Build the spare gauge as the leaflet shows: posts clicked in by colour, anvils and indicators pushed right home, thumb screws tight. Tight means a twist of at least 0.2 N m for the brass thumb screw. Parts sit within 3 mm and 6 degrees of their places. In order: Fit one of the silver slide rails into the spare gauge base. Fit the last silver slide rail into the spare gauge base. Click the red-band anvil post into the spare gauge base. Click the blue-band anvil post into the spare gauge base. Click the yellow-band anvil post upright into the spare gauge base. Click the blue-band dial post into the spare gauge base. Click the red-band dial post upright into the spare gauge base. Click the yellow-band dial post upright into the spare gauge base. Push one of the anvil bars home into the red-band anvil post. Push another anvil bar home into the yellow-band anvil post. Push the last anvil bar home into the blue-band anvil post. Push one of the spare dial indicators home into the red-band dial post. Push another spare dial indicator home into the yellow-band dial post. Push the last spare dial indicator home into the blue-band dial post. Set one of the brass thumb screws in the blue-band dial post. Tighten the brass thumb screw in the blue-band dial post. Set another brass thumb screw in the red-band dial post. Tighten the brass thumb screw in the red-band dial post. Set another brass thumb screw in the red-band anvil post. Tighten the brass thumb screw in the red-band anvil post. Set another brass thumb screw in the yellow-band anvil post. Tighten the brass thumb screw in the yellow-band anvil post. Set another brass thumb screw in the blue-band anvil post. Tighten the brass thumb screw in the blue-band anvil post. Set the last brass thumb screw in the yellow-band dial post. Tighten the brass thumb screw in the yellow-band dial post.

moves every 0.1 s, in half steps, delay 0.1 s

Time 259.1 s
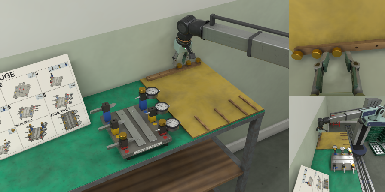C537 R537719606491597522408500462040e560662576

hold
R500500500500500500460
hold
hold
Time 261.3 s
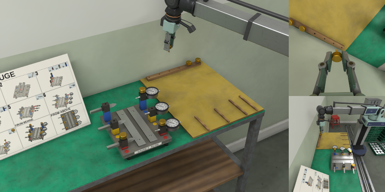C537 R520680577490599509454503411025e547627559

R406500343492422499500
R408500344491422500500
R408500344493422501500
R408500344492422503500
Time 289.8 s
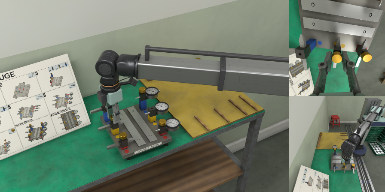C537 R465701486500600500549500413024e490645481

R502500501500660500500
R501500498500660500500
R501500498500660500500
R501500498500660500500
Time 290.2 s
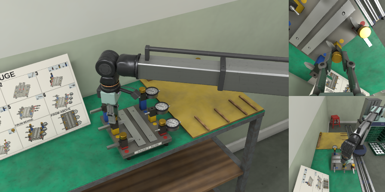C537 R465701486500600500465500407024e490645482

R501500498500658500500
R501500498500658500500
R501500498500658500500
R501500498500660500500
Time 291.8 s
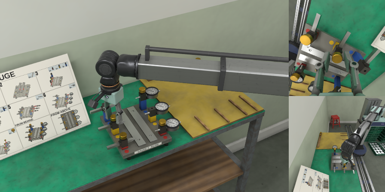C537 R465701486500600500417500556035e490645481

hold
R500474500
R502444505502498501500
R517414525502492501500
R534404551504486502500
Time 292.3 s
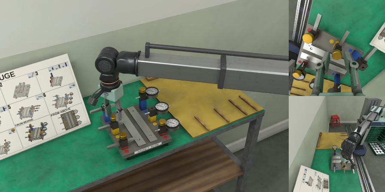C537 R465697486500600500417500556035e490642482

R557420587504480502500
R576444613505478502504
R587470632505474502500
R593488639505472502500
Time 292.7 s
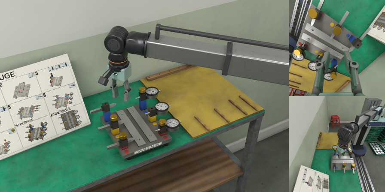C537 R474684500499600502412498547036e497630490

R594496641506470501500
R594498641508470501500
R594500641508468501500
R596500642508468501500
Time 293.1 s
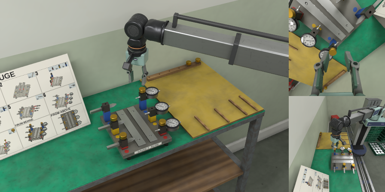C537 R489683522497600505405495532039e512629508

R596500642509466500500
R594500641509466500500
R594500641511466500500
R594500641511466500500
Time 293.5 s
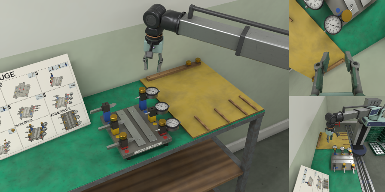C537 R505683545495599509401494513039e528629526

R596500642511466500500
R594498641510466498500
R595500640510466498500
R595500640510468498500
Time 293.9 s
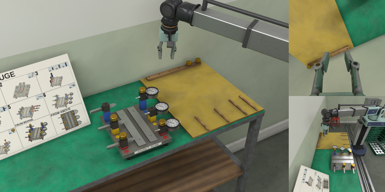C537 R520683568493599513400494494039e543630544

R594500641510468498500
R596502642510468498500
R592512641510470498500
R590530635510472498500
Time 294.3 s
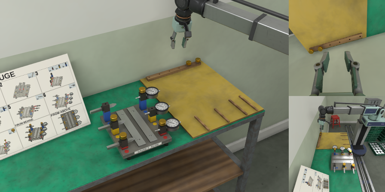C537 R535683590491598516403495476039e557630562

R581562618510474498500
R565594598510476498500
R545614565508478497500
R527616538508482497500
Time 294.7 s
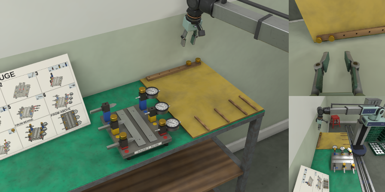C537 R547694609489597520408498462039e569637578

R510600516505488498500
R504578506503492499500
R502550501
R500528500
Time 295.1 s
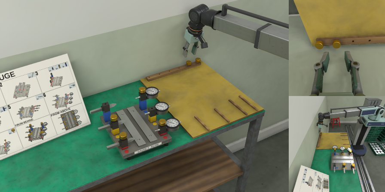C537 R549709612489597521411500455039e572652582

hold
hold
R500502500
hold
hold
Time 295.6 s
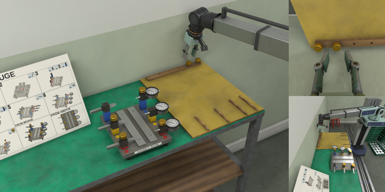C537 R549712612489597521411500455039e572656582

R500520500500504500500
R500538500500506500500
R500556500500508500500
R500558500500508500500
R500542500
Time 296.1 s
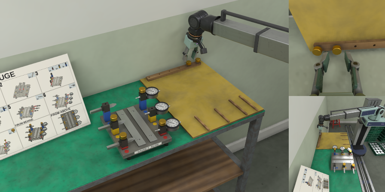C537 R550716612489597521410500457039e572660582

R500524500
hold
R500500500500500500460
R500500500
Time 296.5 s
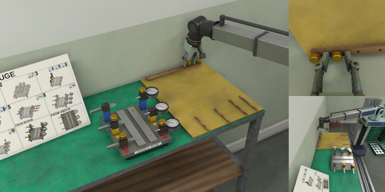C537 R550722612490597522409500459039e572664582

hold
hold
hold
hold
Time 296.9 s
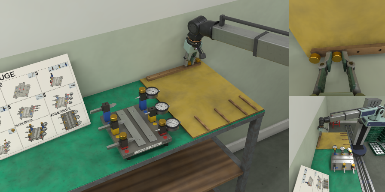C537 R549722612490597522409500459025e572664582

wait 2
R500474500
R500442500501496498500
R499400497500484496500
R495374491499470493500
R480358476495456491500
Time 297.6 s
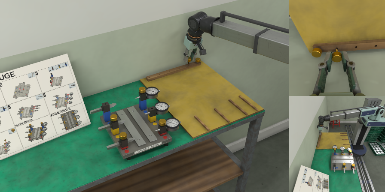C537 R549715612490597522410500457025e572658582

R463360457493446490500
R436384427493438490500
R415416402494434489500
R397452383493430490500
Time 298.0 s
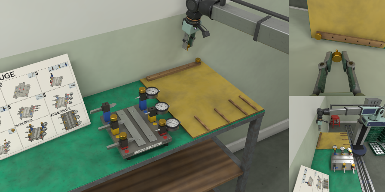C537 R545693607490598516425503434025e568638579

R390476375493428490500
R387492372493426492500
R388498370494422495500
R388500370493420497500
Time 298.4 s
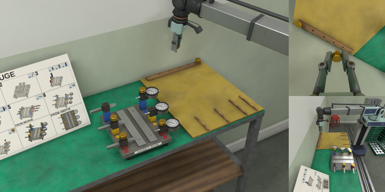C537 R528687588490599509456504410025e552632566

R388500370492420499500
R388500370491420500500
R388500370491420500500
R388500370492420503500
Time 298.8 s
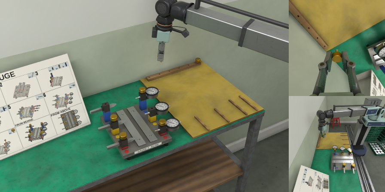C537 R510687567490600501499501400025e536632552

R388500370491420505500
R388500370493422506500
R388498370492424507500
R386498369494428508500
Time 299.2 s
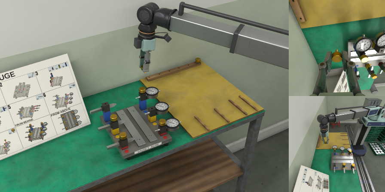C537 R492687546490599492542497409025e519632539

R388498370493430510500
R387500372493434510500
R390500373493440510500
R399500384493448510500
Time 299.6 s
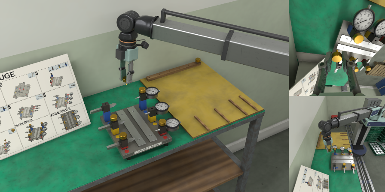C537 R474687525490598485574497433025e502633524

R412502399496458509500
R438512428497470507500
R463524457498482505500
R481526478
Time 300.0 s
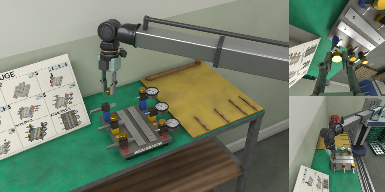C537 R459687508490597480589499455025e488634512

R493520492
hold
hold
hold
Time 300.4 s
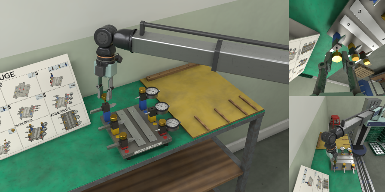C537 R456691505490597478591500458025e486637510

R500500500
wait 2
R500508500
R500514500
R500520500
R500520500
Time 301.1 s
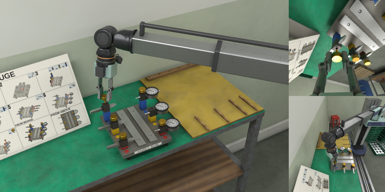C537 R456692505490597478591500458025e486638510

R500516500
R500514500
hold
hold
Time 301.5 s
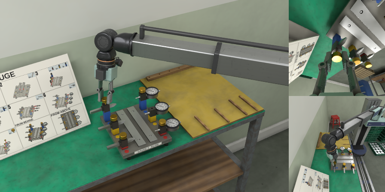C537 R456695505490597478591500458025e486641510

R500502500500546500500
R503502499500592500500
R503502499500632500500
R501502498500646500500
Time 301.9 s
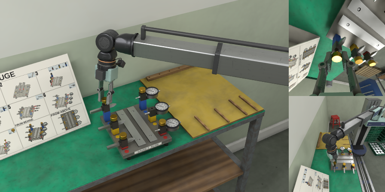C537 R456695505486597481581500442025e488641509

R501502498500650500500
R501502498500652500500
R501502498500652500500
R501502498500652500500
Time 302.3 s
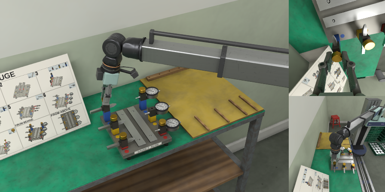C537 R457695505476597497514500401025e494641500

R499502497500652500500
R499502497500652500500
R499502497500652500500
R499502497500652500500
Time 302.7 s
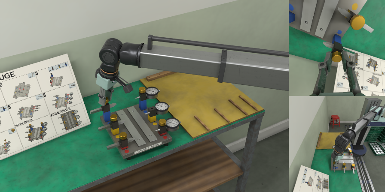C537 R456695505482597515435500424025e491641491

R498502499500652500500
R498502499500652500500
R498502499500652500500
R498502499500652500500
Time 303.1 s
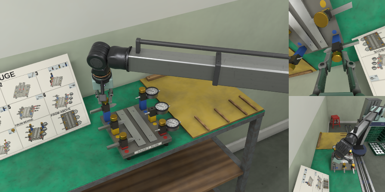C537 R456695505499597524400500497025e481641486

R498502499500652500500
R497502501500652500500
R497502501500652500500
R499502502500644500500
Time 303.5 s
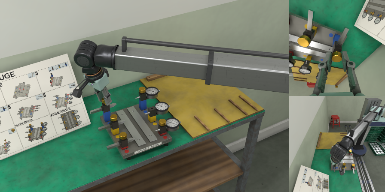C537 R456695505517597517431500572025e470641490

R499502502500604500500
R500502500500558500500
R500502500500522500500
hold
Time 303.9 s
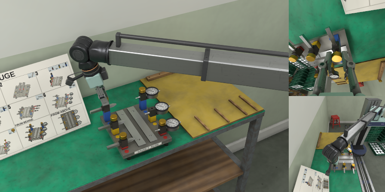C537 R456695505524597503488500599025e466641498

hold
hold
R498502499500486500510
R498502499499468502509
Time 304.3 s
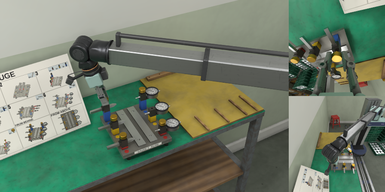C537 R456695505524597502491500600025e466641498

R501502498498428504500
R501500498497390507500
R503498499494360508500
R503500499493348510500
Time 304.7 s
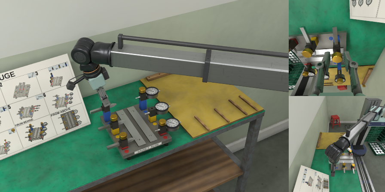C537 R456695505519598510452500588034e468641495

R502500501490344508500
R502500501489342506500
R502500501488342503500
R502500501488342501500
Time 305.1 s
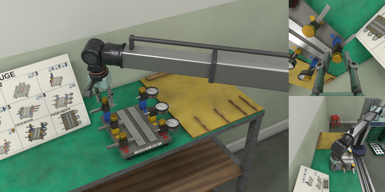C537 R456695505504599514402501521034e477640491

R502500501487344499500
R500500500489344495500
R499500502490344493500
R499500502493342490500
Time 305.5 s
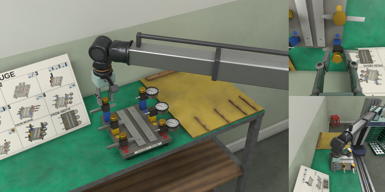C537 R456695505495600506421500439034e483640495

R499500502494342489500
R500500500497342488500
R500502500500344491500
R500502500500344496500
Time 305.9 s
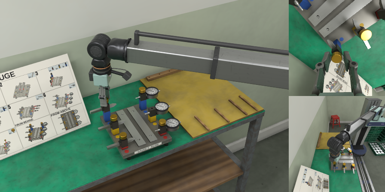C537 R456695505499600500495500400034e481640498

R500500500501342498500
R500500500500342500500
R500500500500342500500
R500500500500344500500
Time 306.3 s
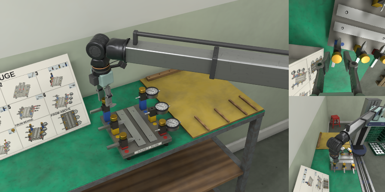C537 R456696505500600500573500432034e480640499

R500500500500344500500
R500500500500342500500
R500500500500342500500
R500500500500342500500
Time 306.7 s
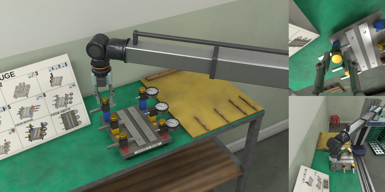C537 R456696505500600500599500512034e480640499

R500500500500344500500
R500500500500354500466
hold
R500500500500470500500
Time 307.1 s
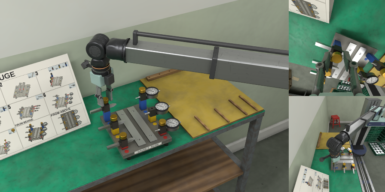C537 R456696505500600500557500582034e480640499

R500500500500548500500
R500500500500606500500
R500500500500642500500
R500500500500656500500
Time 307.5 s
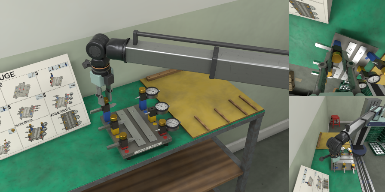C537 R456696505500600500575500567024e480640499

R500500500500662500500
R500500500500662500500
R500500500500662500500
R500500500500662500500
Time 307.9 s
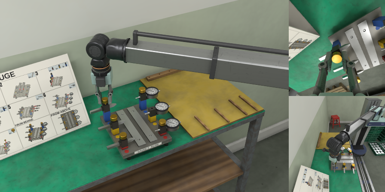C537 R456696505500600500599500485024e480640499

R500500500500662500500
R500500500500662500500
R500500500500662500500
R500500500500662500500
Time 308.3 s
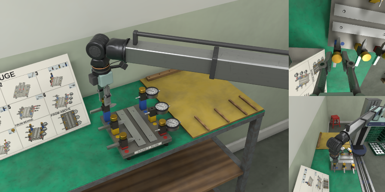C537 R456696505500600500550500413024e480640499

R500500500500662500500
R500500500500662500500
R500500500500662500500
R500500500500662500500
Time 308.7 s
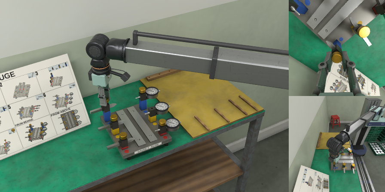C537 R456696505500600500464500407024e480640499

R500500500500662500500
R501500498500662500500
R501500498500662500500
R501500498500662500500
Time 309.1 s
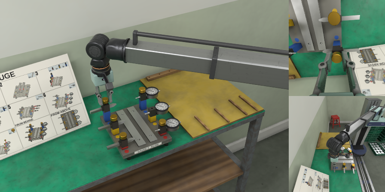C537 R456696505500600500405500470024e480640499

R500500500500662500500
R500500500500662500500
R500500500500662500500
R500500500500662500500
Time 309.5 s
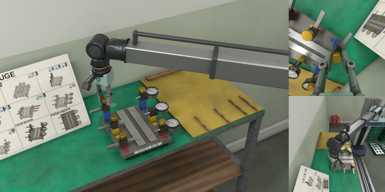C537 R456696505500600500417500555024e480640499

R500500500500662500500
R500500500500654500500
R500500500500614500500
hold
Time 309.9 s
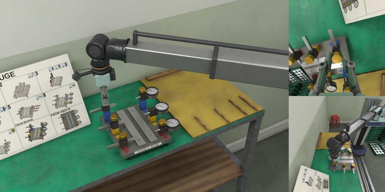C537 R456696505500600500489500599024e480640499

hold
hold
hold
hold
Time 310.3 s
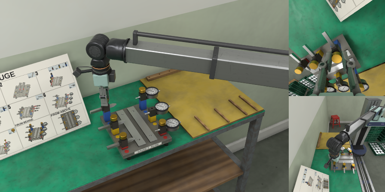C537 R456696505500600500507500600024e480640499

R500500500500486500510
R500500500500468500509
R500500500500426500500
R500500500500386500500
R500500500500356500500
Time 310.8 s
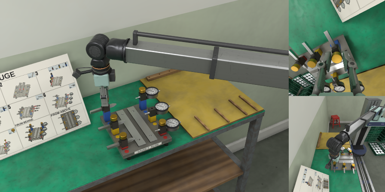C537 R456696505500600500492500600034e480640499

R500500500500344500500
R500500500500340500500
R500500500500338500500
R500500500500338500500
